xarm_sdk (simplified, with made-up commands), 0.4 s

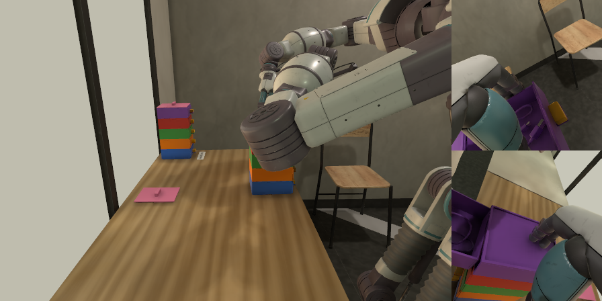R 405 -397 282, 0 1 -100, 31 95 1, 119, tips 21 -19 149, 30 135 151, 6 136 152. L 227 -329 267, -11 1 -99, 1 100 1, 117, tips 21 17 151, 29 -123 156, 6 -117 155. Base. Camera 540 757 509, 3 -95 -31, -100 -3 -3
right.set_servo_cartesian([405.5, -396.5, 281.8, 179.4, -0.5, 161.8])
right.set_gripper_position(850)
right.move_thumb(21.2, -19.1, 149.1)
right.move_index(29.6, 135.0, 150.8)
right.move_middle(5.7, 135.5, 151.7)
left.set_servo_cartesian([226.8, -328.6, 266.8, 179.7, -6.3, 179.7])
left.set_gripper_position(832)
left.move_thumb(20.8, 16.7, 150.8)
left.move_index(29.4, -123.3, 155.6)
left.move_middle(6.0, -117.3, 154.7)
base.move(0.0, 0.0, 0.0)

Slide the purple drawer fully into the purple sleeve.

right.set_servo_cartesian([405.2, -397.0, 279.5, 180.3, -0.8, 161.9])
right.move_thumb(21.0, -19.1, 149.1)
right.move_middle(5.7, 134.5, 153.0)
left.set_servo_cartesian([238.0, -331.0, 262.3, 179.5, -3.7, 181.6])
left.set_gripper_position(718)
left.move_thumb(21.4, 0.4, 155.1)
left.move_index(29.3, -115.3, 157.5)
left.move_middle(6.0, -110.0, 154.6)
base.move(-0.1, 0.1, 0.0)
